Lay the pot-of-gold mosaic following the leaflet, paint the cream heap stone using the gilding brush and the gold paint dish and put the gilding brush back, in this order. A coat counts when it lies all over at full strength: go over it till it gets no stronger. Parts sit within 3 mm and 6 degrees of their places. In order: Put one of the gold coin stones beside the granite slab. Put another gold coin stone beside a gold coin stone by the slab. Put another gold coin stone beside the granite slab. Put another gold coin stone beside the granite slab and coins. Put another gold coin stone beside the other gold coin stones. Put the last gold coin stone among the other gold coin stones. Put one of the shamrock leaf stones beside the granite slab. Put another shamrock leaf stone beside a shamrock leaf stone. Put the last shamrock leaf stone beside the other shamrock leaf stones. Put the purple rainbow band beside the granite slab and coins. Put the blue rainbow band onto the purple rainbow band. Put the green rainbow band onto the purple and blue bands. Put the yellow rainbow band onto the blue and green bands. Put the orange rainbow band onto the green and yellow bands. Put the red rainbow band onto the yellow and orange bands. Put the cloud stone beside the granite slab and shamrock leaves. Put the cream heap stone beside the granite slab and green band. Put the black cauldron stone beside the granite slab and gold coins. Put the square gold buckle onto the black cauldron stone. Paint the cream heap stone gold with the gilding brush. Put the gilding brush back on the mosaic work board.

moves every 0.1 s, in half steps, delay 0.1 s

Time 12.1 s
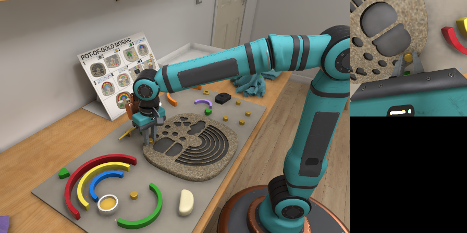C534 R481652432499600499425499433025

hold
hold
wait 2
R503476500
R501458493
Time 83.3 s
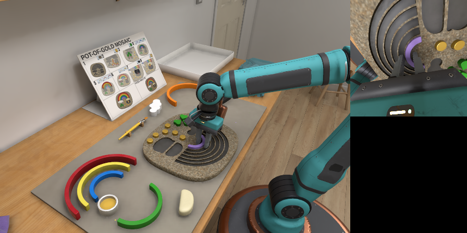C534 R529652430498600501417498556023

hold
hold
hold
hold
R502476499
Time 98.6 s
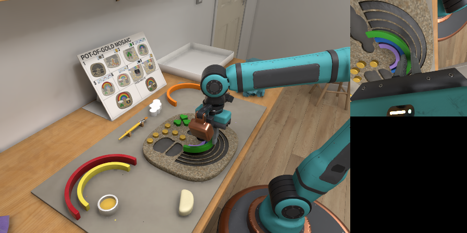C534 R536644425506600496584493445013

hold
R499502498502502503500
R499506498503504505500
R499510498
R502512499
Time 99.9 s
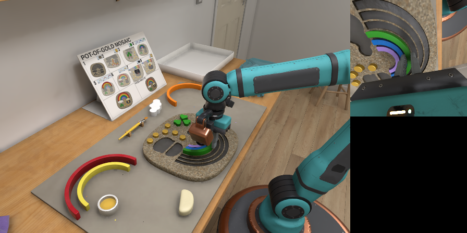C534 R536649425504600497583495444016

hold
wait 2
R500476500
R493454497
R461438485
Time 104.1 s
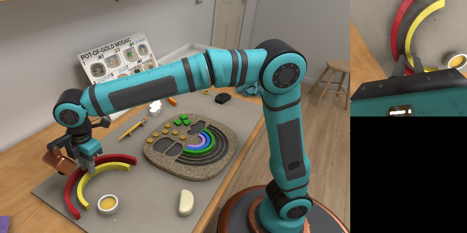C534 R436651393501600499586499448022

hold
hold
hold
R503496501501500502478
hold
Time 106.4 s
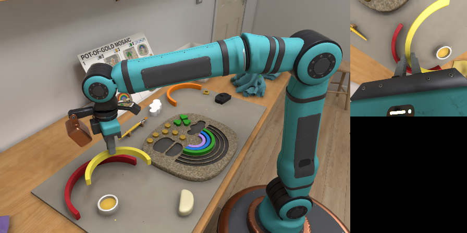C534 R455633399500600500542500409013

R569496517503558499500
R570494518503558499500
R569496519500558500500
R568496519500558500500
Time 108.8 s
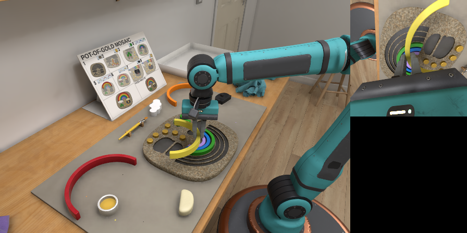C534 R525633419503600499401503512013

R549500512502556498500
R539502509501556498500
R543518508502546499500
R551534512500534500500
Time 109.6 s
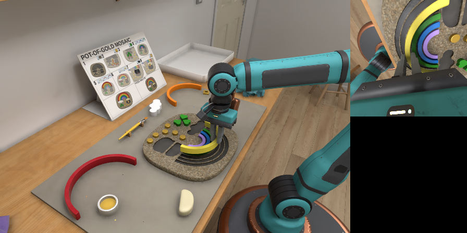C534 R540642423504600498416505554013

R500502500
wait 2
R502498499501502502500
hold
R501500497
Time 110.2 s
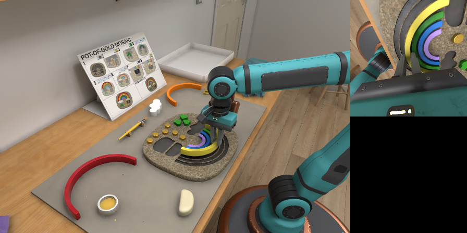C534 R540644423504600498416505554013

R498504497500502500500
R498510497
R499514498
R502514499
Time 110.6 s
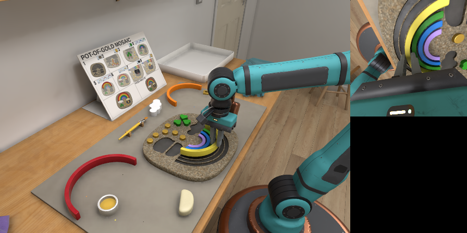C534 R540645423504600498417504556013

R502514499
hold
hold
hold
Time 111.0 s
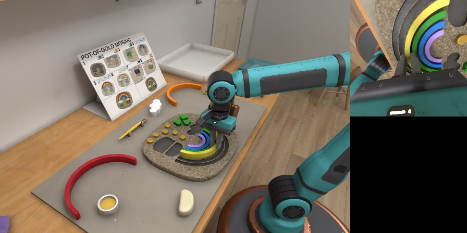C534 R540648423504600498417504556013

hold
hold
R500498500
R499500498
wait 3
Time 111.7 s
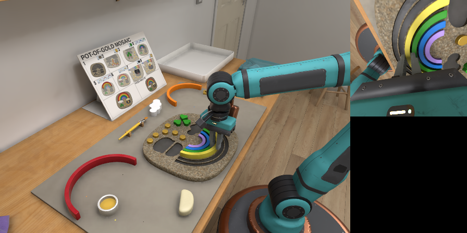C534 R540648423504600498417505555013

R499498498499500503510
R499498498499500503506
hold
hold
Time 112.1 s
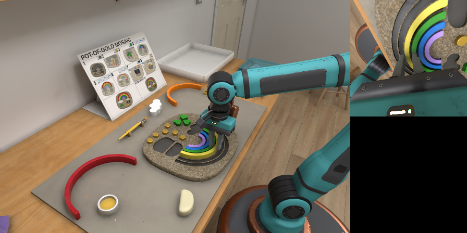C534 R539648423503600498417504555019

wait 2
R502476499
R499452506
R488436539
R476440576502494499500
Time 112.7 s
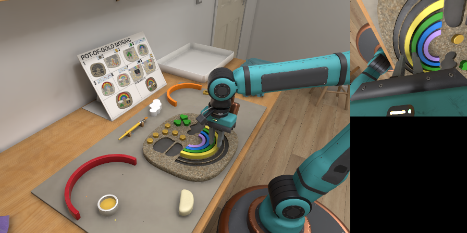C534 R539643423503600498417504555019

R472460584502472499500
R477478570502444499503
R482490555501424502500
R482494560501418502500
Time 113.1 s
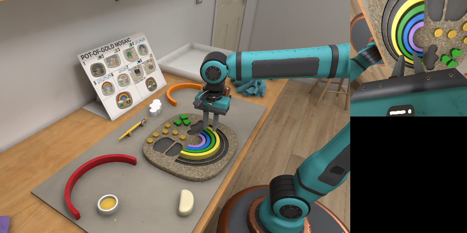C534 R535637436504600498408504538022

R477496575501418502500
R470498592502418502500
R466500603502418502500
R463498607502418502500
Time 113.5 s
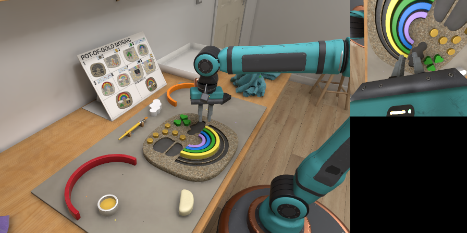C534 R531636450503600500401503489022

R463498609502420502500
R466498609501418502500
R465498609501418503500
R466498610502418501500
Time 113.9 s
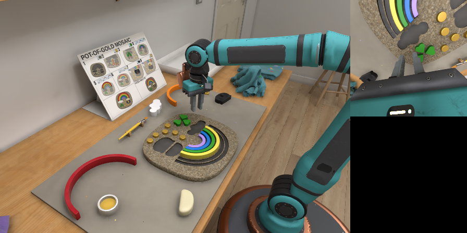C534 R524636468502600501417502444022

R464498609500418500500
R464498608500418500500
R465498607498418501500
R465498608501420502500
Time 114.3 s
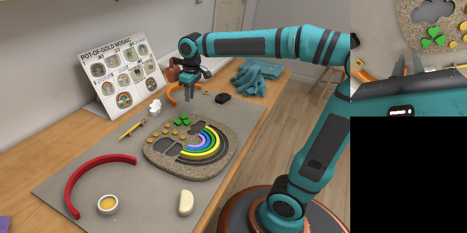C534 R518636487501600501454501411022

R466498610501420502500
R465498609501418502500
R465498608500418500500
R466498606500418500500
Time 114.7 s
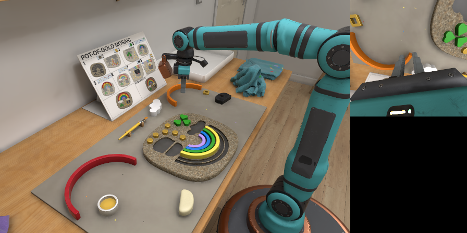C534 R511636506500600500501500400022

R469500598500418500500
R473500588500418500500
R478500573500418500500
R481498560500422500500
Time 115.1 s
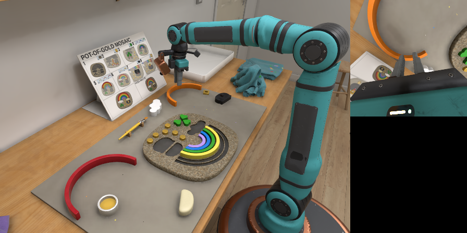C534 R506637523500600500548500412022

R481502561500434500500
R477506569500450500500
R478514571500470500500
R480518560
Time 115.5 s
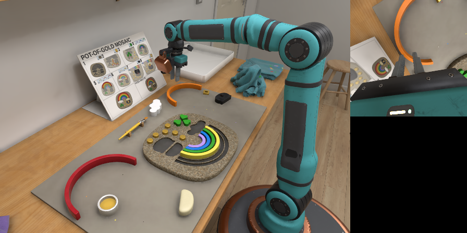C534 R502637535500600499577499436022

R490514536
hold
hold
hold
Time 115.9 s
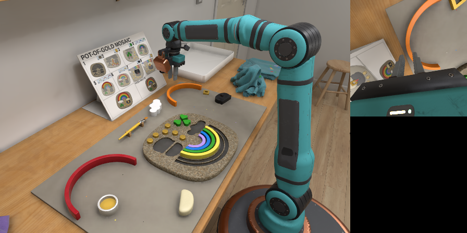C534 R500640541500600499579499439022

hold
R502514499
R502532499
R502550499
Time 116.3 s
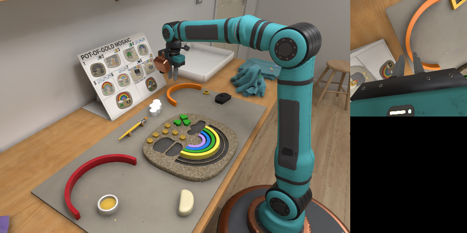C534 R500641541500600499579499439022

R502554499
R502548499
R502540499
R502524499
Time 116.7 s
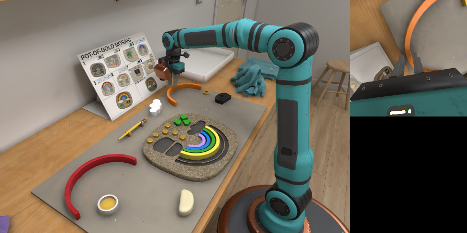C534 R500650541500600499579499439022

hold
hold
hold
R502496499500500500478
hold
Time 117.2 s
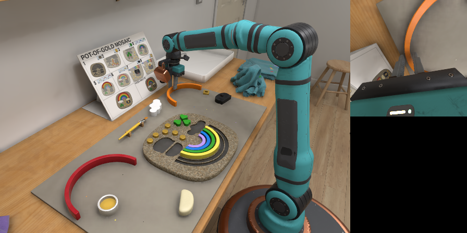C534 R500653541500600499579499439022

hold
hold
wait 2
R502470499
R502442496
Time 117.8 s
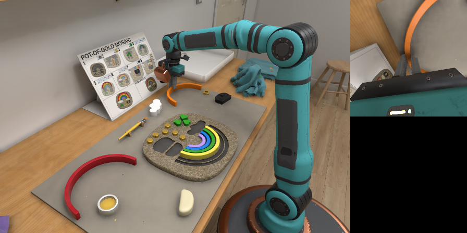C534 R500653541500600499579499439013

R510408477
R516394455500502500500
R522412437499508498500
R524440436499518498500
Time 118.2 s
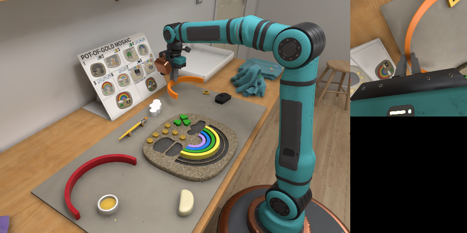C534 R502639537500600500579500439013

R520472448499530498500
R513486463500538500500
R511490471500542500500
R511492471500542500500
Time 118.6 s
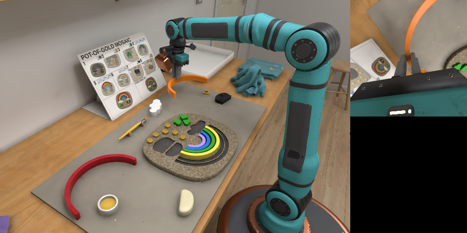C534 R505633528500600500567500425013

R513494469500542500500
R514494463500544500500
R516492456500544500500
R519494449500544500500
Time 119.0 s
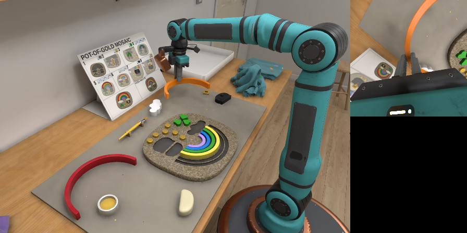C534 R507633523500600500545500411013

R522496442500542500500
R523496440500542500500
R523496438500542500500
R523494440500544500500
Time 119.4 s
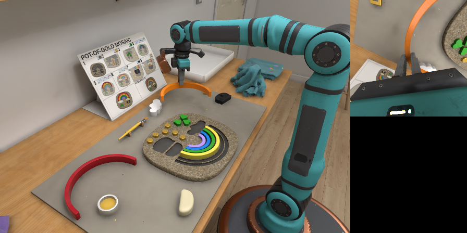C534 R510633513500600500520500402013

R523496439500544500500
R524496438500544500500
R524496439500544500500
R524496437500544500500
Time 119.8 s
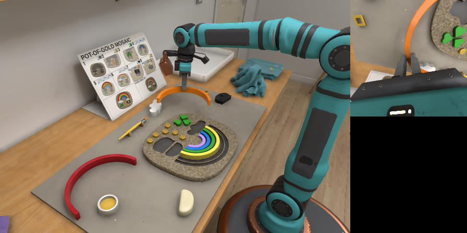C534 R514633503500600501493501400013

R524496439500544500500
R524496439500542500500
R522496439500542500500
R523496438500542500500
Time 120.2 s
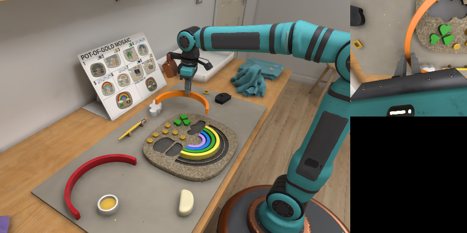C534 R517633492500600502467502405013

R523496438500544500500
R524496438498544501500
R524496439498544501500
R523496440498544501500
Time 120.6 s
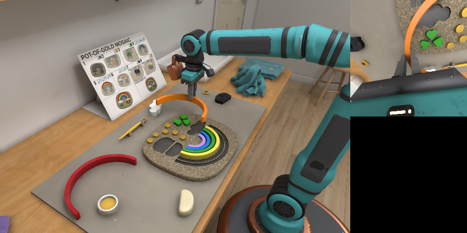C534 R521633482501600502444502417013

R522496439500544500500
R524494438500544500500
R524496438500542500500
R524496438499542499500
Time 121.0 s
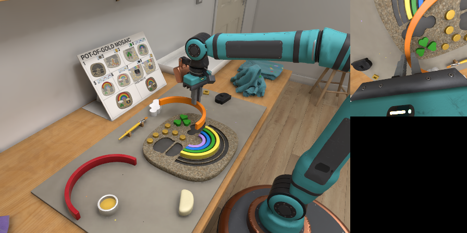C534 R525633471501600502424502435013

R523496439498544499500
R523496438500544500500
R523496439500544500500
R524496438500542500500
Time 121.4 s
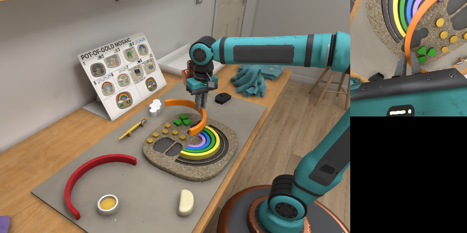C534 R529633461503600502409503458013

R524496438498544499500
R524498438498544499500
R523496438500544500500
R523496437500542500500
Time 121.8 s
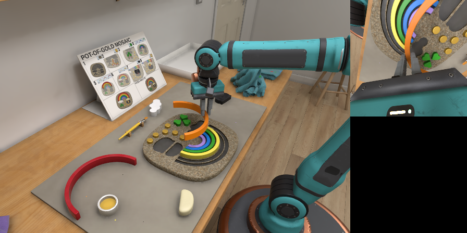C534 R533633451503600501401503483013

R522496438500542500500
R522496437498544500500
R522496438498544500500
R522496439498544500500
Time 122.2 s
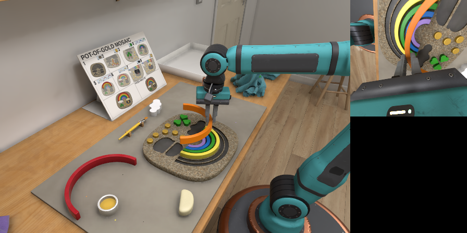C534 R536633440504600500401504510013

R521496443500542500500
R518498449500542500500
R516498458500544500500
R514502466498542501500
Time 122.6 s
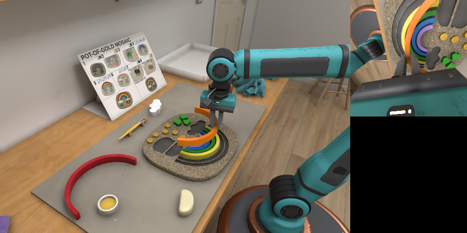C534 R540633431504600499406504535013

R514518460498536501500
R518534451500526500500
R516552456500514500500
R512556469
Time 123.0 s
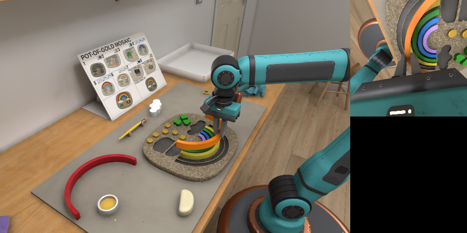C534 R542637423504600498416504554013

R505542485
hold
hold
hold
